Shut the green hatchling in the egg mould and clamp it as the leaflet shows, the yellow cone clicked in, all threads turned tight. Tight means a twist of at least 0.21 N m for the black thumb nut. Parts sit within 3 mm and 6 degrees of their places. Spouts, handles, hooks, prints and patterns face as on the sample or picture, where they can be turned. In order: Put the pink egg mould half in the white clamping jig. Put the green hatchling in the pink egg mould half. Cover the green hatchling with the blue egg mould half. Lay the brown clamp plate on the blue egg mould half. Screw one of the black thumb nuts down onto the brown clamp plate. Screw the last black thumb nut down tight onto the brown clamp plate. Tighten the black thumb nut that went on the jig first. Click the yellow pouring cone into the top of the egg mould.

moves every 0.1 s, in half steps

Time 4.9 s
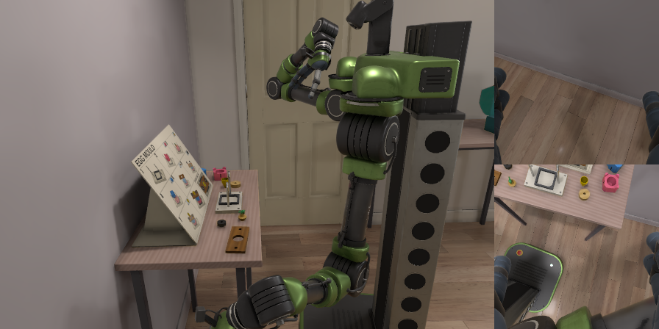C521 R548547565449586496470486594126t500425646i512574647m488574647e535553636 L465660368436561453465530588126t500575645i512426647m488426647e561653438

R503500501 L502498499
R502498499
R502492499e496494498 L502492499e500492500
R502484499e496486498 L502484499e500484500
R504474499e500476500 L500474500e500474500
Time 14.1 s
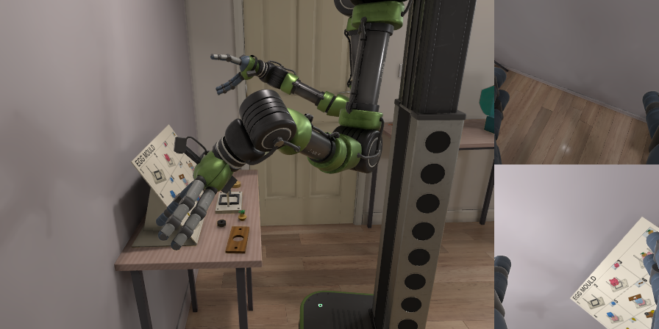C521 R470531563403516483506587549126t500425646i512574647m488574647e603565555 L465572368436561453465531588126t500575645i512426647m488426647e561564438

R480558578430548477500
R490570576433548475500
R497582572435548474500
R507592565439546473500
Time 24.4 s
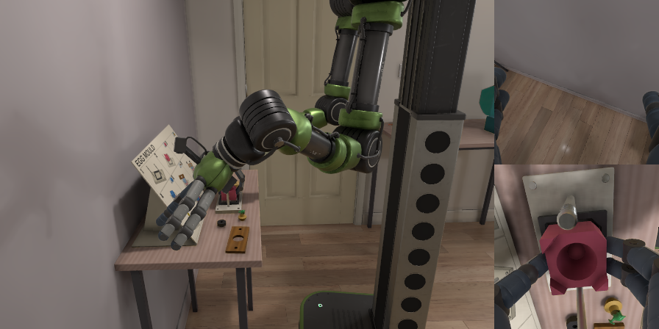C521 R477629527503600500600497500047t500468645i512532646m488532646e575565555 L465572368436561453465530588126t500575645i512426647m488426647e561564438

R501512502
R501514502
R501512502
hold
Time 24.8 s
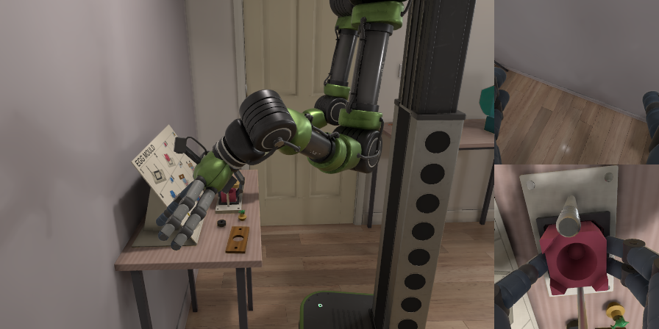C521 R477631526503600500600497500047t500468645i512532646m488532646e575565554 L465572368436561453465530588126t500575645i512426647m488426647e561564438

R503504501
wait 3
Rt500507499i500494499m500494499
Rt500501500i500499500m500499500
R501498502500498500500t500499500i500502500m500501500
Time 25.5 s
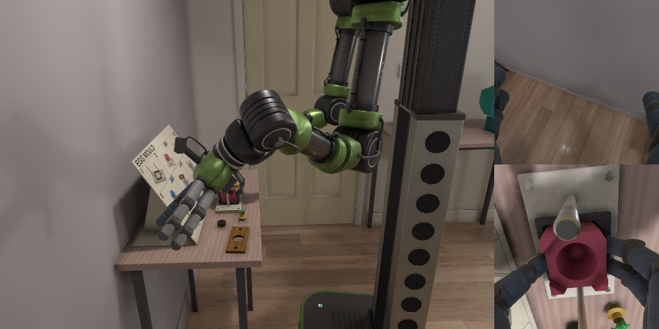C521 R477632526503600500600497500049t500467645i512533647m488533647e575565554 L465572368436561453465530588126t500575645i512426647m488426647e561564438

Rt500498500i500503500m500503500
Rt500497500i500503500m500503500
Rt500493500i500507500m500507500
Rt500492500
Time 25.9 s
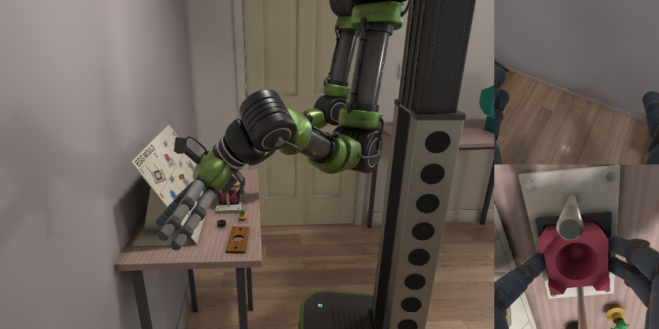C521 R477632526503600500600497500058t500462645i512537647m488537647e574565554 L465572368436561453465530588126t500575645i512426647m488426647e561564438

Rt500495501
R503496501
R501484502
R501470502
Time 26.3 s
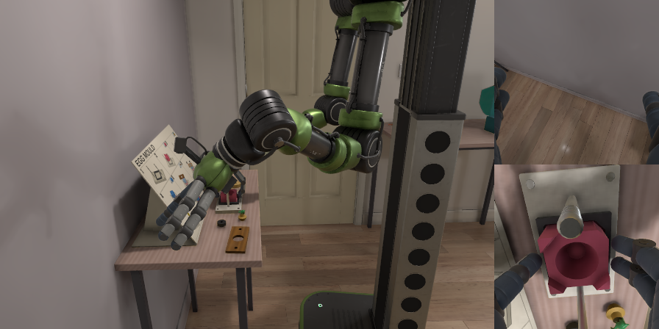C521 R477632526503600500600497501067t500457646i512541647m488541647e574565554 L465572368436561453465530588126t500575645i512426647m488426647e561564438

R501458502
R506450501498504501500t500505500i500494500m500494500
R513450498495516503500t500512500i500488500m500488500
R523454492492530506500t500512500i500488500m500488500
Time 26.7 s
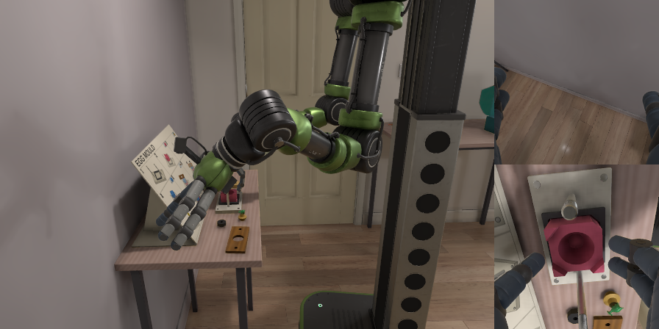C521 R477625526502600499600498498057t500462646i512536647m488536647e576565555 L465572368436561453465530588126t500575645i512426647m488426647e561564438

R538464485489548509500t500512500i500488500m500488500
R550472474487564513500t500502500i500499500m500499500
R561482462487576516500t500507498i500495499m500495499
R561486447489584517500t500506500i500495500m500495500
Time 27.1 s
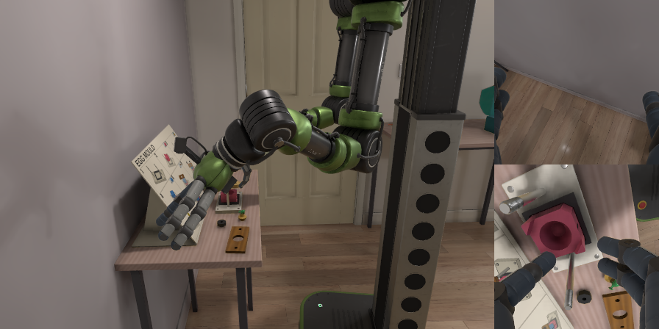C521 R484620522495600493595503468039t500472646i512528647m488528647e583566556 L465572368436561453465530588126t500575645i512426647m488426647e561564438

R558490428493588512500t500505500i500495500m500495500
R548494410498588504500t500501500i500499500m500499500
R527496396502580492500t500507498i500495499m500495499
R508502396505566482500t500501500i500499500m500499500
